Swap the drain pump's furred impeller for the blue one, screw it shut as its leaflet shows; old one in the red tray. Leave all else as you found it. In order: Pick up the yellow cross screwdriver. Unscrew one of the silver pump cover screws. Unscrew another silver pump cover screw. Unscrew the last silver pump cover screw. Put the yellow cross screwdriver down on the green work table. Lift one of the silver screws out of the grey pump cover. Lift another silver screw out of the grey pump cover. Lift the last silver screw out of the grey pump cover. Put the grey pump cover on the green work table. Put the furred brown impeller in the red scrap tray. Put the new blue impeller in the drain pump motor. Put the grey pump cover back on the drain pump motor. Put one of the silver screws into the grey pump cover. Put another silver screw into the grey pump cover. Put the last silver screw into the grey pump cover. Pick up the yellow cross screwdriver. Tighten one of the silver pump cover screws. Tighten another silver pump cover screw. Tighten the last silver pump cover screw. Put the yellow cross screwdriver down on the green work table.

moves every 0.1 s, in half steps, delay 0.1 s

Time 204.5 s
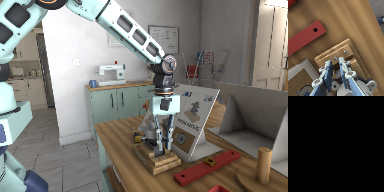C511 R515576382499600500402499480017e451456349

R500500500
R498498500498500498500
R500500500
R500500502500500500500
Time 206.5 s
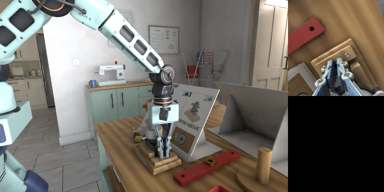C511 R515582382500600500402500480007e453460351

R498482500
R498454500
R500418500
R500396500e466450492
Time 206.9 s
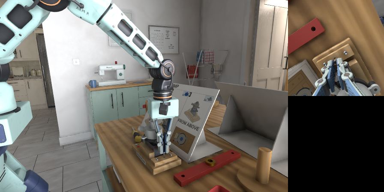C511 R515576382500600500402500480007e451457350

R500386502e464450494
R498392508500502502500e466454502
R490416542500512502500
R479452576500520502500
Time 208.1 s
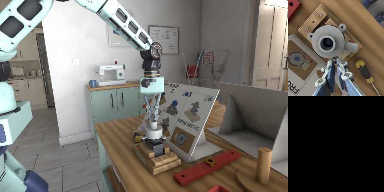C511 R508563411499600500400499506007e448446367

hold
hold
hold
R502504498
R504508498e506510494
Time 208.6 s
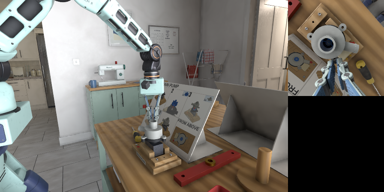C511 R508563411500600500400500506007e448446367

R504512498
R502510498
R500506500
hold
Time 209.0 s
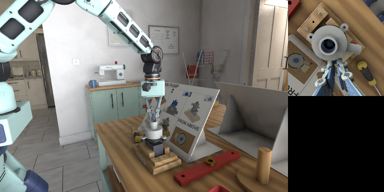C511 R508565410500600500400500506007e449448366

hold
hold
R500504500
R500508500
hold
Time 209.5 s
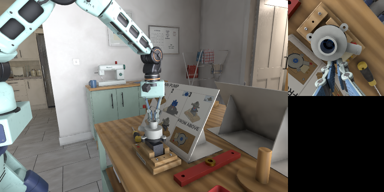C511 R508566410500600500400500506007e449448366

R500502500
hold
hold
R502500500500500500510
hold
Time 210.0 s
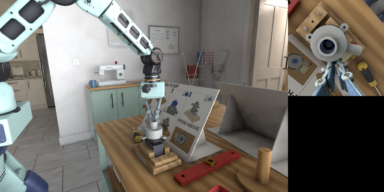C511 R508566410500600500400500506007e450449366

hold
hold
hold
hold
R498464500
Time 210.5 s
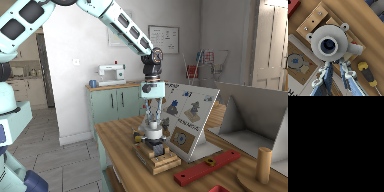C511 R509566410500600500400500506018e450449366

R500426498500504500500
R506412488500528500500
R514426478500554500500
R524454466500580500500
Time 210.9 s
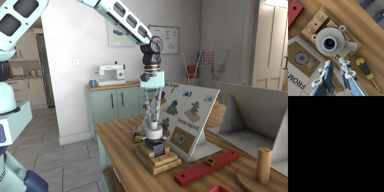C511 R509554409500600500401500514018e445443366

R528482460500594500500
R530498456500602502500e504504506
R530500456500604502500e506506504
R529500452498604500500e504504506
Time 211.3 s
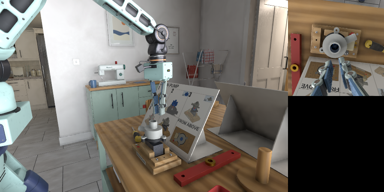C511 R515548401500600500431500573018e443440367

R527500454498602500500
R525502454500604500500
R525506454500602500500
R522528458498592500500
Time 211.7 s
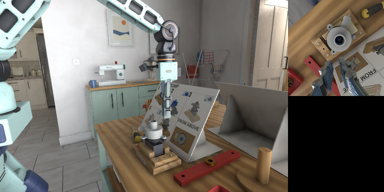C511 R520548391500600500503500600017e444441369

R518556466498576498500
R512586480498546498500
R502604492
R500602498500502500500
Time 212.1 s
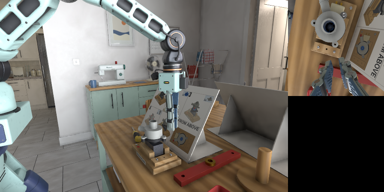C511 R524559383500600500555500584018e449447371

R500586500
R500550500
R500518500
hold
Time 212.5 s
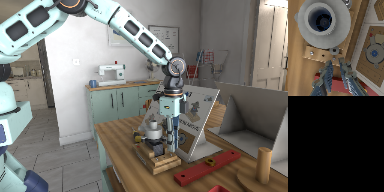C511 R524577383499600500556501583017e454456371

hold
R498514496e502506490
R496530492
R498532492
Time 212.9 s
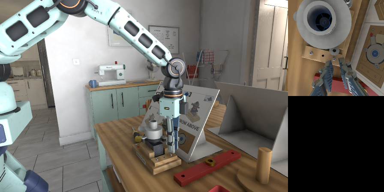C511 R524578383500600500555500583018e454456371

R500520498
R500510500
hold
hold
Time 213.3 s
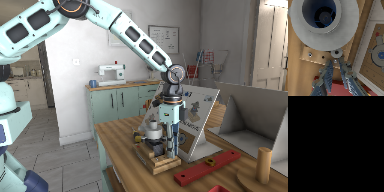C511 R524582382500600500555500583017e456459370

R498506500500500500491
R498506500500500500491
R498506498500500500485
hold
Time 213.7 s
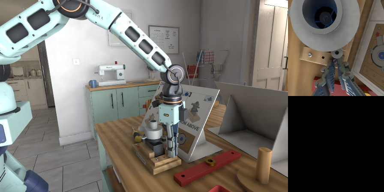C511 R523582382500600500555500583008e456458370

hold
hold
hold
hold
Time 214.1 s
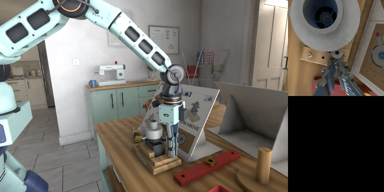C511 R523583382500600500555499583007e456458370

R500472500
R500436500
R498402500
R496394504
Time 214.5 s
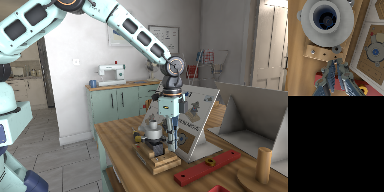C511 R523573382501600500555500583007e453454370

R484408522
R472436538
R472492538
R482540524
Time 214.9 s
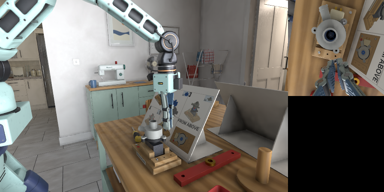C511 R519556387501600500555499583007e445443372

R494544510
hold
hold
hold
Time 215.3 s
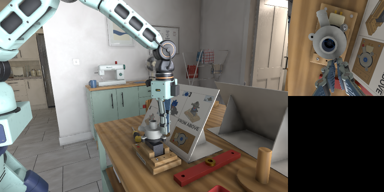C511 R518563389500600500555500583007e447444373

R502506500
R502510500
R502512500
R500510500
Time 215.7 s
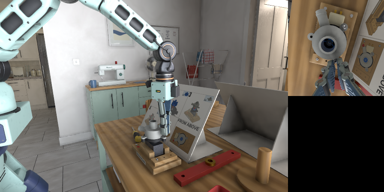C511 R518564389500600500555500583007e447445373

R500508500
hold
hold
hold
R500504500
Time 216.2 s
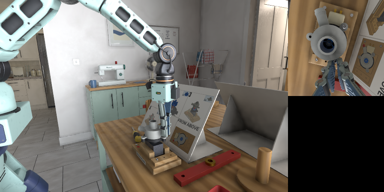C511 R518566389500600500555500583007e448446374

R500508500
hold
hold
hold
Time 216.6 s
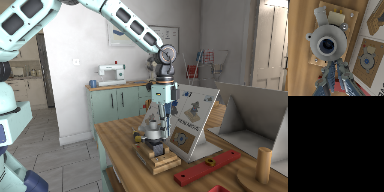C511 R518567389500600500555500583007e448446374

R500500500500500500510
hold
hold
hold
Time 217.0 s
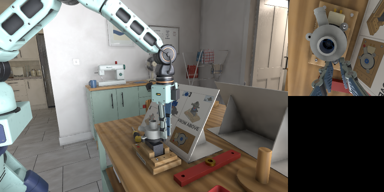C511 R518567389500600500555500583018e448446374

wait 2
R496462494500516500500e486480494
R494426490500536500500e470462496
R488434482500566500500
R482470476500590500500
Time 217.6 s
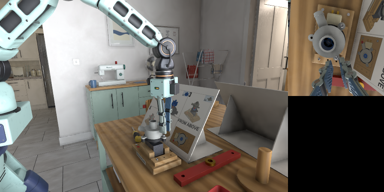C511 R518559388501600500565500576018e445442373

R482492472500602502500
R482496472500604502500
R480498474500604500500
R480502476500602500500
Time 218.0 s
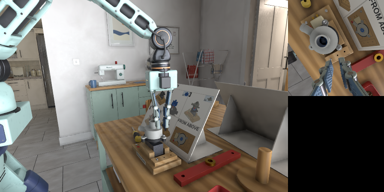C511 R514555382500600500599500512018e440437377

R480506476500604500500
R482516478498600502500e496496516
R486542482498584502500
R490572486500562500500
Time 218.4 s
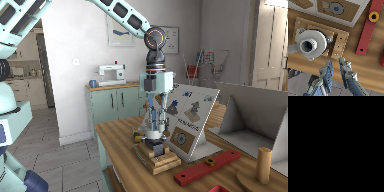C511 R509556377500600500580500440018e438435381

R494596494500534500500
R498596498
R500562500
R500522500
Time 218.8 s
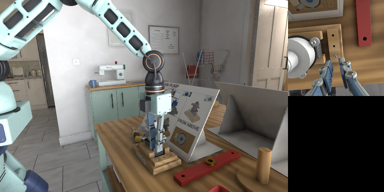C511 R508574376499600500559500419018e445443383

R500500500500500498500
hold
R500502500
R498514498
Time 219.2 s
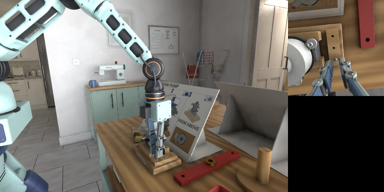C511 R508577376500600500559500419018e446445383

R496528498
R496530500
R498522500
R500510500
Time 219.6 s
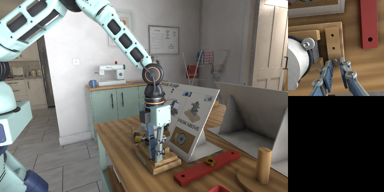C511 R507582375500600500559500420018e448447383

hold
hold
R500506500500500500491
R500506500500500500491
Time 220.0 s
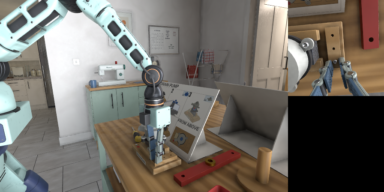C511 R507582375500600500559500420018e449447383

R500506500500500500491
R500504500500500500491
hold
hold
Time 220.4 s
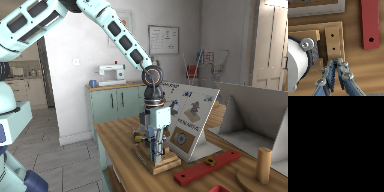C511 R507583375500600500559500420008e449447383

hold
hold
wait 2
R500476500
R500444500
